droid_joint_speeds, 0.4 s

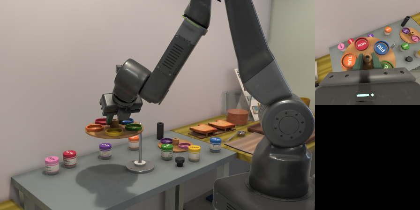R joints -54 33 117 -88 35 -46, 442 309 993, 70 -2 -71, -2 -100 0, 26. Torso joints 486. Camera -567 652 1309, 87 -42 -24, -43 -90 1

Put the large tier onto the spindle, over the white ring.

[0.29, -0.06, -0.07, 0.48, 0.25, -0.18, 0.84, 0.000]
